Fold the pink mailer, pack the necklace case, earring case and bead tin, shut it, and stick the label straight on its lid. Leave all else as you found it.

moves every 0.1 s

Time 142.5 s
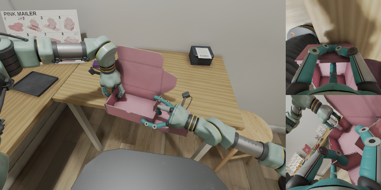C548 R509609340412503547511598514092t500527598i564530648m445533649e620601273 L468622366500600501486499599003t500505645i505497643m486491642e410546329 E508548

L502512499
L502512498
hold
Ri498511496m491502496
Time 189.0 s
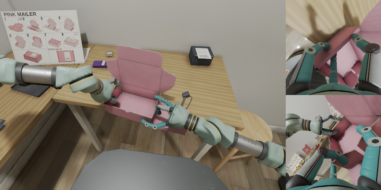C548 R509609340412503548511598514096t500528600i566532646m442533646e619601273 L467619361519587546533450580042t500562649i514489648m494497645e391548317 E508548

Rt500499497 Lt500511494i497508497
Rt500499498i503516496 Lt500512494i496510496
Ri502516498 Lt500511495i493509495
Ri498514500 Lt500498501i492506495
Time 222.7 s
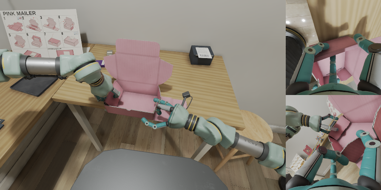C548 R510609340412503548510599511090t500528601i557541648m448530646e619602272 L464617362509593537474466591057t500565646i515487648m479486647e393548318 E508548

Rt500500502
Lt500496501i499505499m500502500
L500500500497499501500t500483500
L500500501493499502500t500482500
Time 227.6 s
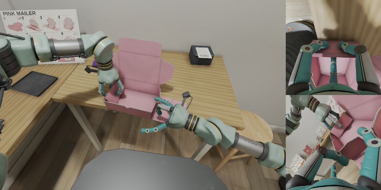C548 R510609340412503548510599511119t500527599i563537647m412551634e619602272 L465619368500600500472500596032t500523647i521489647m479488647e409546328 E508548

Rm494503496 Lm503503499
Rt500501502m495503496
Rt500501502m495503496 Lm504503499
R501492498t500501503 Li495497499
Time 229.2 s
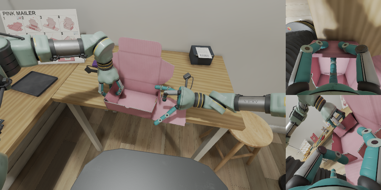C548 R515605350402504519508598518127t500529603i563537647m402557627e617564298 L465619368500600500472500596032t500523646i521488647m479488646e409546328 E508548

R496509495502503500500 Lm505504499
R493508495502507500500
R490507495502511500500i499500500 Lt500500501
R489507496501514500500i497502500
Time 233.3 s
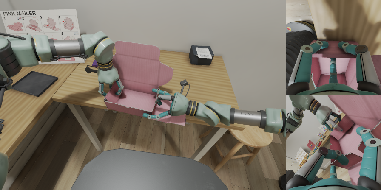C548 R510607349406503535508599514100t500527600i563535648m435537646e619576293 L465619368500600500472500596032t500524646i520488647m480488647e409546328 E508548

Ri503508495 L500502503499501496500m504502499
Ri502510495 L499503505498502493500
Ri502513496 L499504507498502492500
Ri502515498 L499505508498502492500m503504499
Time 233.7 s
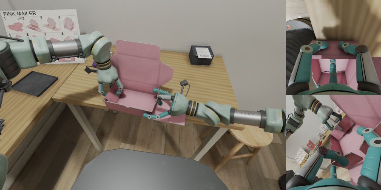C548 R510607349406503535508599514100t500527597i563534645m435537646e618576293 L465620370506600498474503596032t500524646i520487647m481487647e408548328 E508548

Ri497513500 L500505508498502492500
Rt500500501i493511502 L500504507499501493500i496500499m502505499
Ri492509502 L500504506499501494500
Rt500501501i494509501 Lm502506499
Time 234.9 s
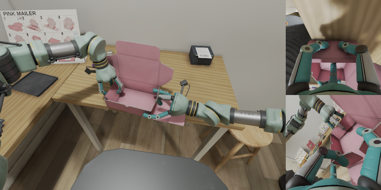C548 R510607349406503535508599514099t500527597i562534645m435537646e618576293 L466622372516599495477509597032t500524646i520489646m479488647e406551327 E508548

Ri502510499
Rt500500501i497508501 Lm505506498
Ri493508502 Li497499500
Rt500500501i492508502 Lm505506497
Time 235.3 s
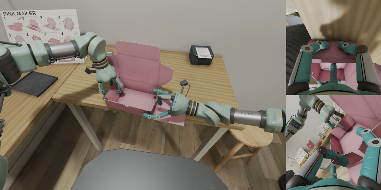C548 R510607349406503535508599514099t500527598i561535646m435537646e618576293 L466622372516599495477509597032t500524646i520489646m479488647e406551327 E508548

Rt500500502i494509502 Lt500499501
Rt500501502i498511500 Lm505505497
Rt500501502i501512498
Rt500501500i504512496
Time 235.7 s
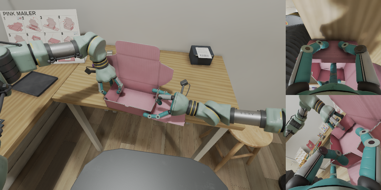C548 R510607349406503535508599515099t500528600i560536649m435537646e618576293 L466622372516599495477509597031t500523647i520489646m479488646e406551327 E508548

Rt500499498i503511495m506497501 Lm506506498
Rt500499497i502509495m506497500 Lt500500499i497498500
Ri503509495m506497500
Ri504509495m506497500 Li498498500
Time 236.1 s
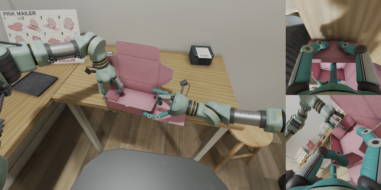C548 R510607349406503535508599515096t500527597i561536646m440535647e618576293 L466622372516599495477508597032t500524647i520489647m479488647e406551327 E508548

Ri505510496m507496500
Ri506510498m508496500
Rt500500501i500508500m509495500 Lt500499500
Ri495507502m510495500 Lm507505497
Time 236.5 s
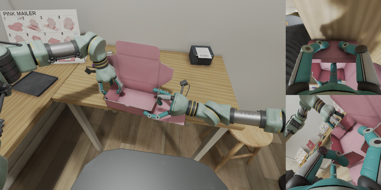C548 R510607349406503535508599515095t500527597i565536645m443533646e618576293 L466622372516599495477508597032t500524647i520489647m479489647e406551327 E508548

Rt500500501i491508503m509496501
Rt500500501i489509503m509497502
hold
Li498497500
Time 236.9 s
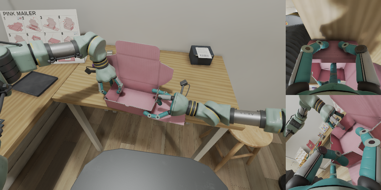C548 R510607349406503535508599514092t500527599i560535649m443532646e618576293 L466622372516599495477508597031t500524647i520489647m479489647e406551327 E508548

hold
Lm507504497
Li495501500m503502499
Li495502500m501500500
Li495503500
Li494503500m501500500
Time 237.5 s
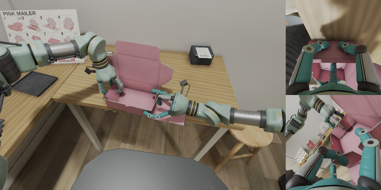C548 R510608349406503535508599514091t500527599i559535649m443532647e618576293 L466622372516599495477508597031t500523647i519490648m478488647e406551327 E508548

Li493503499
Li492503499
Li492503499
Li491503498
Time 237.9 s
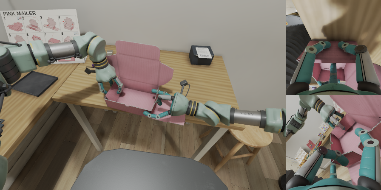C548 R510608349406503535508599514091t500527599i559535650m443532647e618576293 L466622372516599495477508597029t500523647i516493649m477487647e406551327 E508548

Li491503498
Li490503498
hold
Li489503498
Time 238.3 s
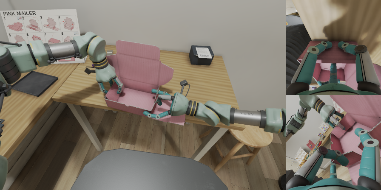C548 R510608349406503535508599514090t500527599i558535650m444532647e619576293 L466622372516599495477508597027t500523647i514496649m477487647e406551327 E508548

Lt500494498i486504493m510505496
Lt500484493i474511483m523512489
Lt500476487i466515471m533518478
L501499499t500480489i467512473m533517478
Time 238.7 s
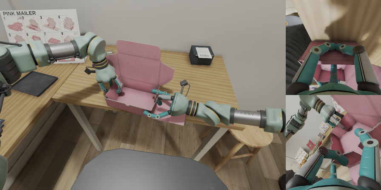C548 R510607349406503535508599514090t500527599i558535650m445532647e619576293 L465622372516599495477508597013t500514643i507504644m480491646e406551326 E508548

Li470508477m533517477
Lt500483490i471507478m532517478
hold
hold
Lt500483490i470506479
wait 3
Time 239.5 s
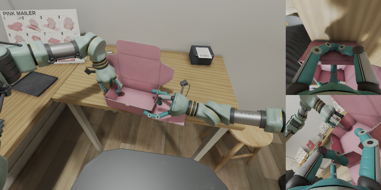C548 R510608349406503535508599514090t500527599i558535650m445532647e619576293 L465622372516599495476508597012t500513643i506504644m481491646e406551326 E508548

Li470505479
hold
Lm531518477
L502500499i470504479
L502502499
L502504499
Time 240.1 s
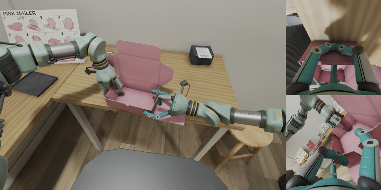C548 R510608349406503535508599514089t500527599i558535650m445532647e619576293 L465623372516599496476508597012t500512643i506504644m481491646e406552326 E508548

L501505498i470504480
L501507498i470503480m531519477
L501508498
L501510498
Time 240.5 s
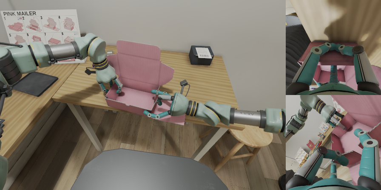C548 R510608349406503535508599514088t500527599i555535650m446532647e618576294 L466623373516599496476508597011t500512642i506504644m481491645e406552327 E508548

Rt500500501i508501496m497501499 L501511498
Ri510497495m493502498 L501511498i470502480m530519478
Rt500501502i511495496m491503498 Li470510476m531516480
Rt500501502i511499495m497501500
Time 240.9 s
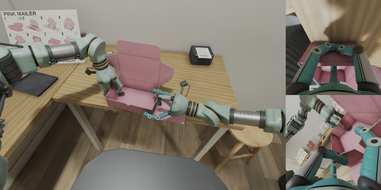C548 R510608349406503535508599513095t500528601i563529647m440534646e618576294 L466623373517599496476508597011t500511642i506504644m481491645e406553327 E508548

Rt500501502i512507495m502500501
Rt500500501i509513496
Rt500499497i502516498
Rt500499497i497513501
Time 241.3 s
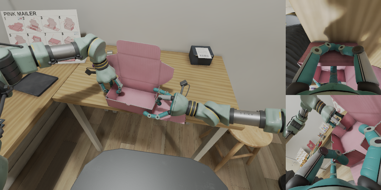C548 R510608349406503535508599514098t500528600i569535645m443533647e618576294 L466623373517599496476508597011t500511642i506504644m481490645e406553327 E508548

Rt500499497i493511502m504497500
Rt500499498i489509503
Ri487508503m503498500
Ri485507501
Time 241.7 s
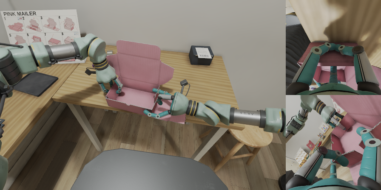C548 R510607350406503535508599514091t500527597i561536649m446531647e618576294 L466623373517599496476508597011t500511642i506504644m481490645e406553327 E508548

Ri489508499
Rt500500501i499510496
Rt500501501i506506495
Rt500501502i512503496
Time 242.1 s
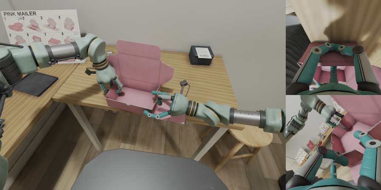C548 R510608349406503535508599514086t500527599i552536647m446531647e618576294 L466623373517599496476508597011t500511642i506504644m481490645e406553327 E508548

Ri519502496
Rt500501502i522501495
Ri520501494
Rt500500502i514505495
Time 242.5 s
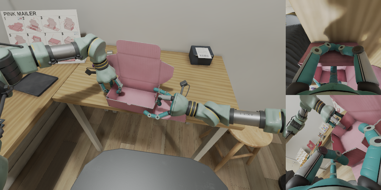C548 R510608349406503535508599513097t500528601i573532643m446531647e618576294 L466623373517599496476508597011t500511642i506503644m481491645e406553327 E508548

Rt500500501i504509498
Rt500499497i492510503
Rt500499497m510494500
Rt500499497m512494500
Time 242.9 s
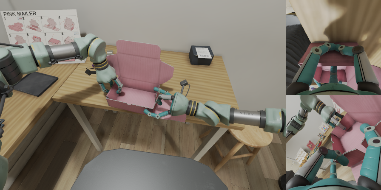C548 R510608350406503535508599514093t500527599i571536645m451528647e618576294 L466623373517599496476508597011t500511642i506503644m481491645e406553327 E508548

hold
Rm509496499
Rm513494499
Rm516492498
Rt500500501m517492498
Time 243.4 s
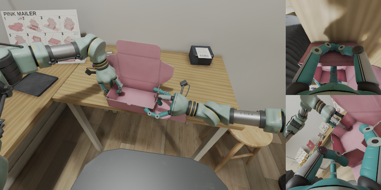C548 R510608349406503535508599514087t500527598i569536646m457524646e618576294 L466623373517598496476508597010t500511642i506503644m481491645e406553327 E508548

Rm517492498
Rt500501502i498506500m512495499
hold
hold
Rt500500502i498498499m489506500
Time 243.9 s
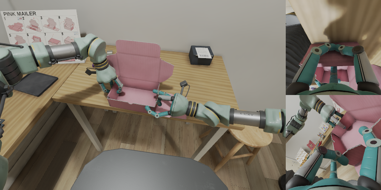C548 R510608349406503535508599513081t500528600i566539647m466521646e618576294 L466623373517598496476508597010t500511642i505503644m480491645e406553327 E508548

Ri501498498m484509500
Rt500500502m484509500
Ri501498498m486508499
Ri498497499m490506500
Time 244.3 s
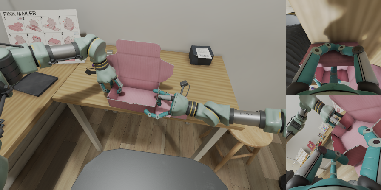C548 R510608349406503535508599512091t500528602i566537646m451529646e618576294 L466623373517598496476508597010t500511642i505503644m480491645e406553327 E508548

Ri497499500m493504500
Rt500500497i498501502m495503501
Rt500499497m495502501
Rt500499496m495502500
